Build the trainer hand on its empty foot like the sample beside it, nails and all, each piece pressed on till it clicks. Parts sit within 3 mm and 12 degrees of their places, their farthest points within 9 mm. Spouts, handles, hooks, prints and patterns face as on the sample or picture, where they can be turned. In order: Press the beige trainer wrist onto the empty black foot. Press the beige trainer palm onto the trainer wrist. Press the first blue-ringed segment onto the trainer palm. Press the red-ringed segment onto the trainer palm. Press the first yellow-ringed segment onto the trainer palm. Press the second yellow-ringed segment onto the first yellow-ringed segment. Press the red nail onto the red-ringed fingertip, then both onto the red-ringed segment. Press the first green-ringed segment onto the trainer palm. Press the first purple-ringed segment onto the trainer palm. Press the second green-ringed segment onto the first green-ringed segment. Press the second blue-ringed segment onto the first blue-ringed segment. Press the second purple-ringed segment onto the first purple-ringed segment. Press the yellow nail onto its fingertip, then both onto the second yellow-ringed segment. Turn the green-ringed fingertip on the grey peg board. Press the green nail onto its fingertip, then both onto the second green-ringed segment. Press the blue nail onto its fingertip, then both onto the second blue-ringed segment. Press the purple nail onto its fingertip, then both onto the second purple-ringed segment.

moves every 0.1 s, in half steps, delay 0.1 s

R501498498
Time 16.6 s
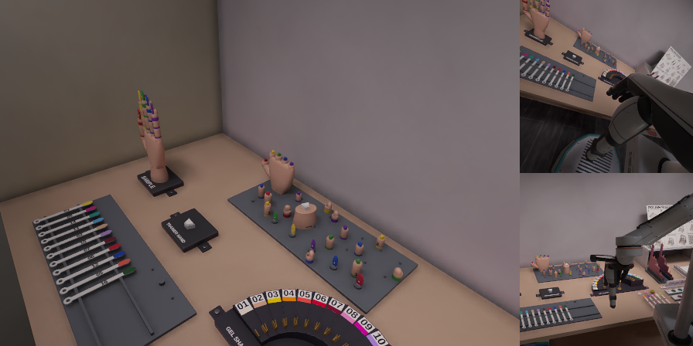C532 R398571301500600499592500539136t521485675i530648677m506649678r482650673l460647646e423461208

B500503500
B502512500
B503525500
B505537500
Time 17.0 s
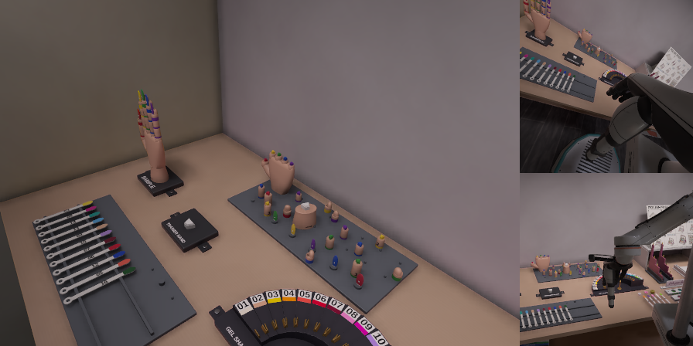C532 R397571304500600500592500539136t521484675i530648677m506649678r482650673l460647646e422461210

B506547500
B507555501
B508559501
B508562500
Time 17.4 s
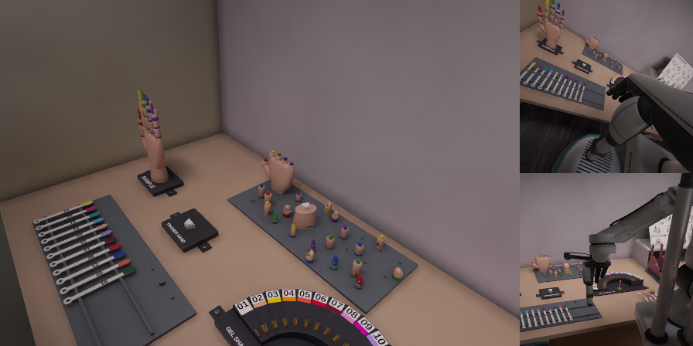C532 R390571325500600500592500539136t521484675i530648677m506649678r482650673l460647646e417461229

B508563500
B508560500
B507554500
B506547500
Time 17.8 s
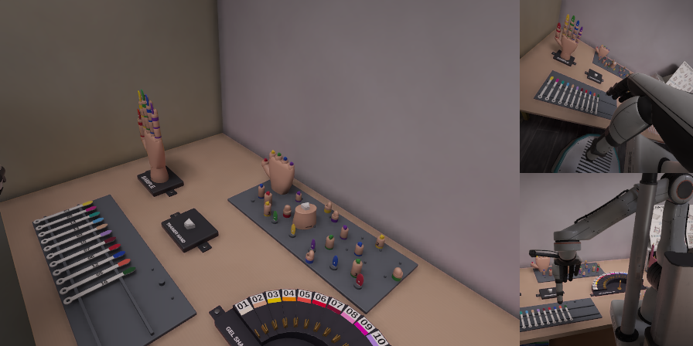C532 R383571352500600499592500539136t521484675i530648677m506649678r482650673l460647646e409461256

B505539501
B504528500
B502516500
hold
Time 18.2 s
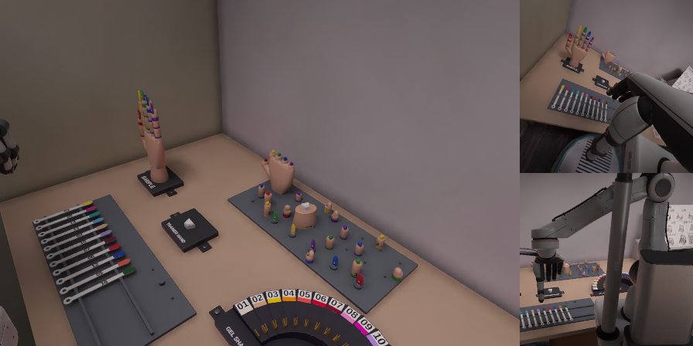C532 R379571367500600499592500539136t521484675i530648677m506649678r482650673l460647646e404461272

hold
hold
hold
hold
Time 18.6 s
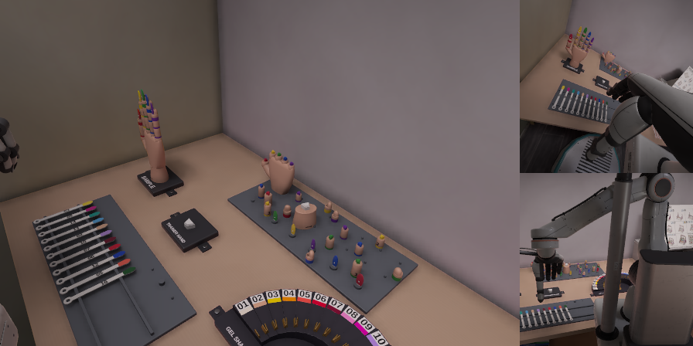C532 R379571367500600499592500539136t521484675i530648677m506649678r482650673l460647646e404461273

R503500499
hold
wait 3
Ri501500500m501500500r500478502l501493503
Ri503500500m502500500r500439488l503462509
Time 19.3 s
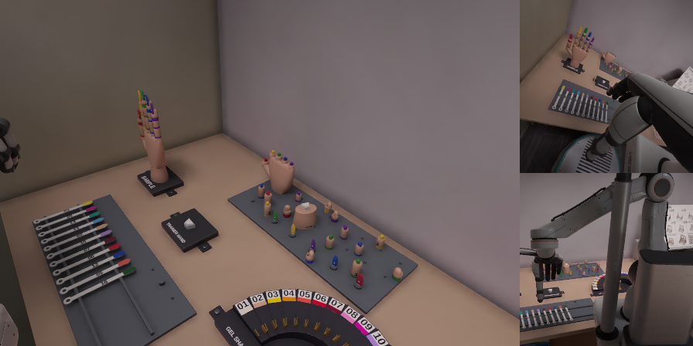C532 R379571367500600499592500539136t521484675i530648677m506649678r482650673l460647646e404461274

Ri503500500m503500500r503412448l509419487
Rr504434425l509418448
Rr503472442l506452435
Ri501500500l502490457
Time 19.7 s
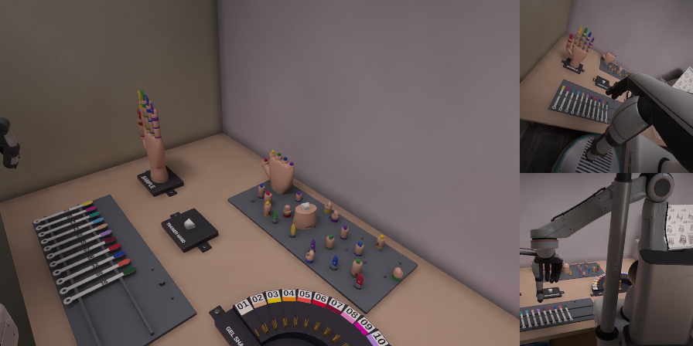C532 R379571367500600499592500539136t521484675i533648677m508649678r485559624l468565633e404461274

Rl500502482
Rt500501500i500496501m500498500r500501494l500501493
R514496502t500507502i500490501m500493500
R531492505499498502500t500512501i500486501m500488500
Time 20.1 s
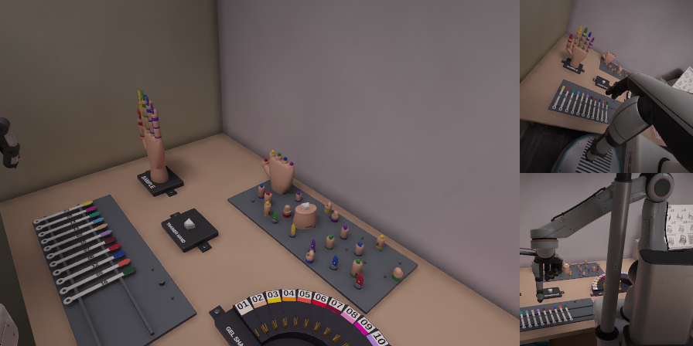C532 R379571367500600499592500539136t521485675i534647677m509649678r486556598l469555586e404461274

R552494511498494504500t500515501i500488500m500488500
R574498517498494504500t500511500i500490500m500488500
R594504522497492505500t500510500i500490500m500488500
R605510525497488507500t500511500i500489500m500488500
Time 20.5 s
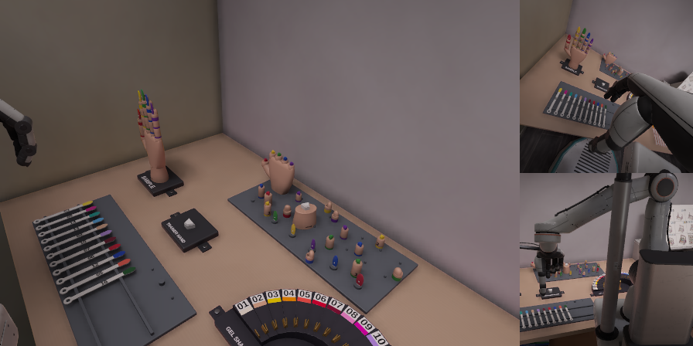C532 R389571370498600498591503542111t522500677i533631678m509634678r486557594l469555585e407461270

R609512527498484508500t500511500i500489500m500488500
R611514528496480509500t500510500i500489500m500488500
R611516528493476510500t500510500i500489500m500488500
R609516527493474510500t500509500i500489500m500488500
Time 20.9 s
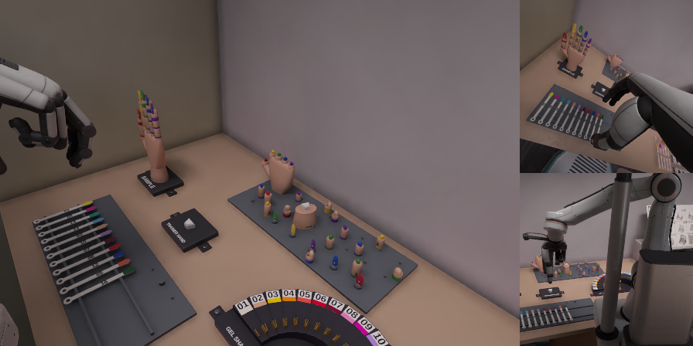C532 R412574375490599492584513553084t522513677i533617678m509619678r486557594l469555585e408461266

R601516525493472510500t500509500i500495500m500488500
R595516524494470508500t500509500i500494500m500495500
R590516525495468506500t500500499i500498500
R586514523495468506500t501513498i500489498m500493498r500500497l501501498
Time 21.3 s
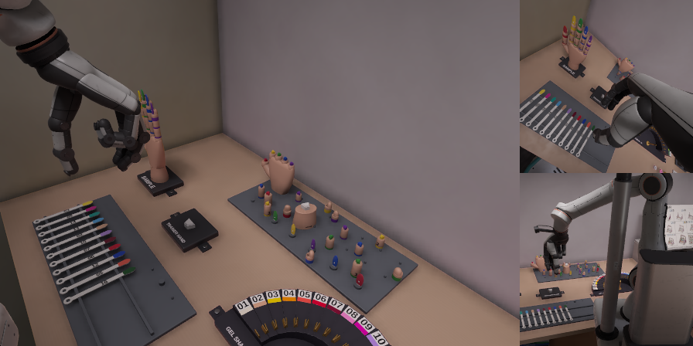C532 R433578381483597482568525569060t521524677i533607678m509605678r486557594l469555585e409461275

R586516523494464504500t500502500i500498500m500498500r500500499l501500500
R586518523497462501500t500503500
R588520524500460500500t499499501r500500501
R591520523505458498500r500500501
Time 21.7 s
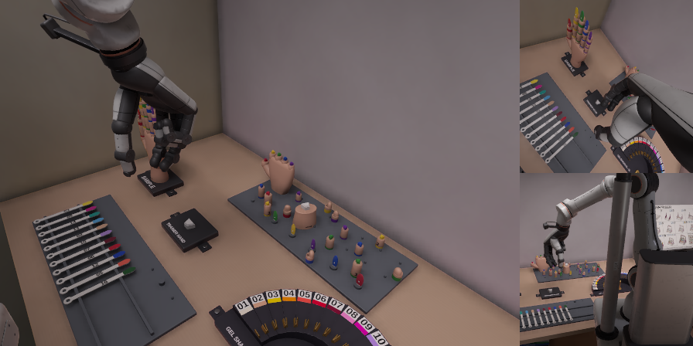C532 R452582386485595472546532583051t522529676i533602678m509602678r486557593l470555584e416463289

R592520521510460498500
R590520520512462497500
R588520519515464496500
R586522518517466497500
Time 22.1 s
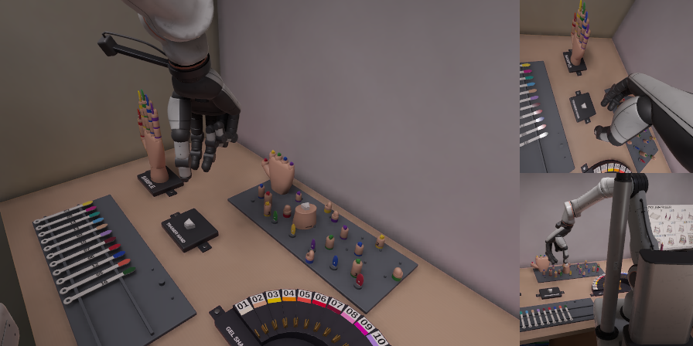C532 R472586392494596473518527595052t521530677i533603678m509603678r486557594l470555585e426468299

R591524518519468498500
R597526519520468500500
R601528521519472502500
R603532522519476502500
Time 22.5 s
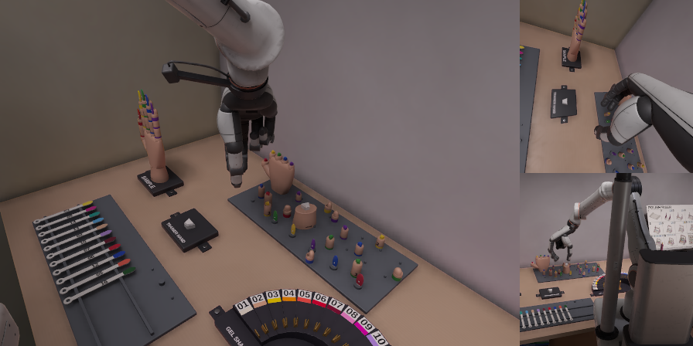C532 R493592397500599485492515599052t521530677i533603678m509603678r486557594l470555585e440475306

R601534521517482501500
R598536522514486502500
R592538521510488502500
R580542518508490502500
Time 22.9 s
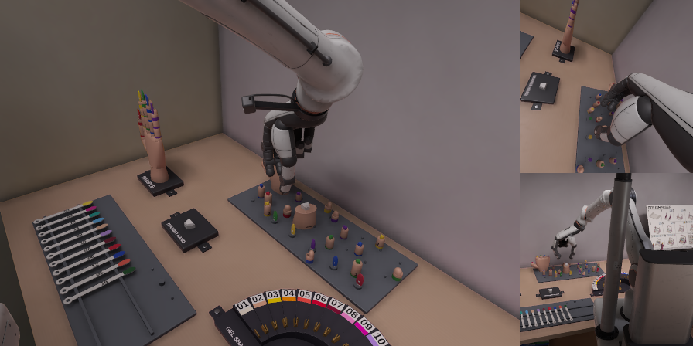C532 R515599403500600496477504597052t521530677i533603678m509603678r486557594l470555585e458491313

R556538513507494499500
R534534507
R516520503503498499500
hold
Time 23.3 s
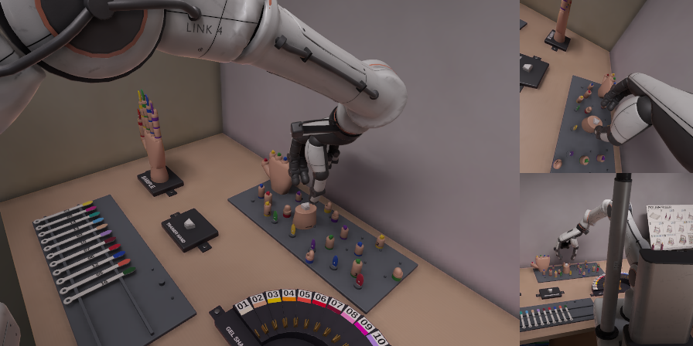C532 R529608407499600500472500596052t521530677i533603678m509603678r486557594l470555585e468506317

hold
hold
hold
hold
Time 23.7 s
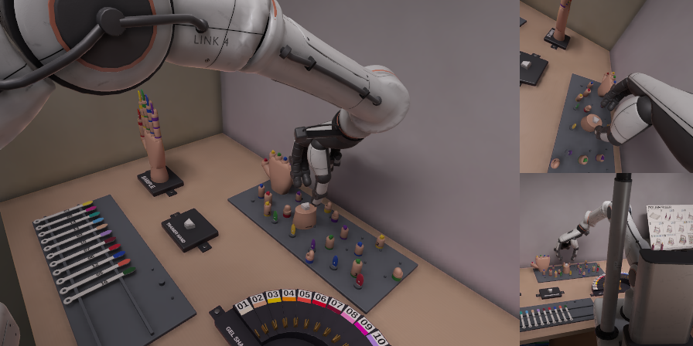C532 R530609407499600501471499596052t521530677i533603678m509603678r486557594l470555585e469507317

hold
hold
hold
R497496496
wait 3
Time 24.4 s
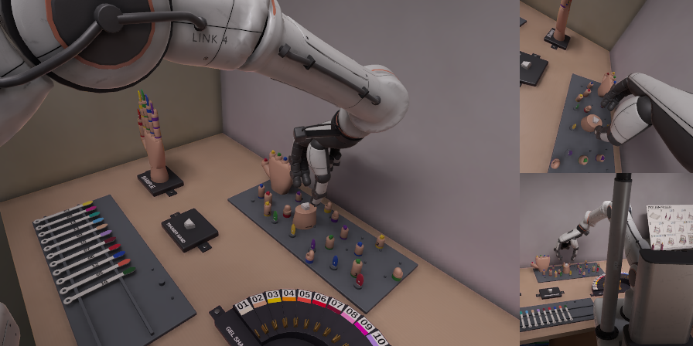C532 R530609407499600501471499596052t521530677i533603678m509603678r486557594l470555585e469507317

R497506496
R497514496500502500500
R497522496
R497524496
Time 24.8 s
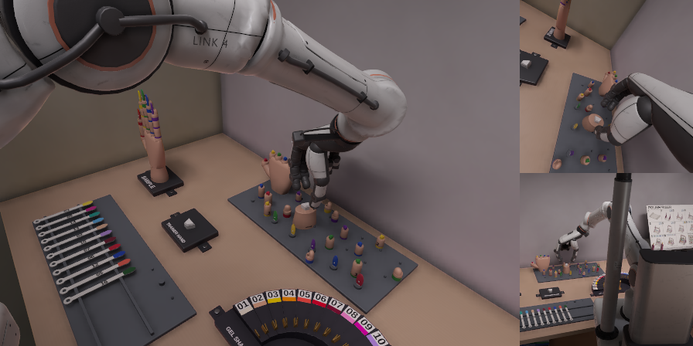C532 R529612407499600500472499596052t521530677i533603678m509603678r486557594l470555585e469507317

R499528497
R499528497
R499526497
R499522497
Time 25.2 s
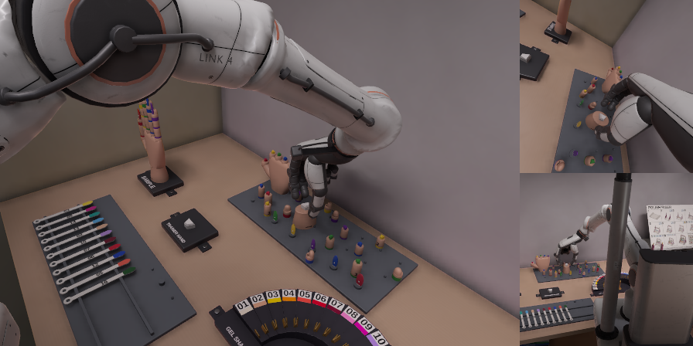C532 R529618407499600500472499596052t521530677i533603678m509603678r486557594l470555585e470510318

R499518497
R499514497t500503500i500496500m500497500
R499506497t500505500i500494500m500495500
R499502497t500505500i500494500m500495500
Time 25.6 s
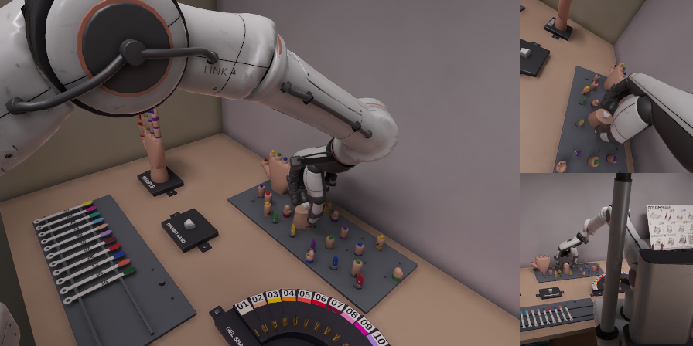C532 R529622406499600500472499596048t521532677i533601678m509602678r486557594l470555585e471512319

Rt500505500i500494500m500495500
Rt500504500i500494500m500495500
Rt500504500i500494500m500495500
Rt500504500i500494500m500495500
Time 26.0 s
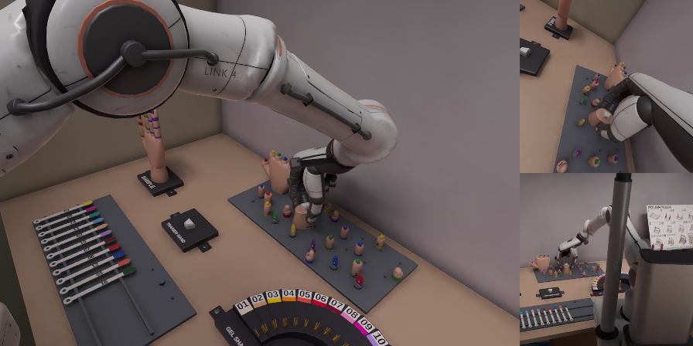C532 R529623406499600500472499596035t521537677i533593678m509595678r486557594l470555585e471513319

Rt500500499i500499500m500495500
Rt500502499i500497499m500499499
Rt501511498i499493498m500496498r500500498l500501498
Rt502521495i499489497m500493497r500500496l501500496
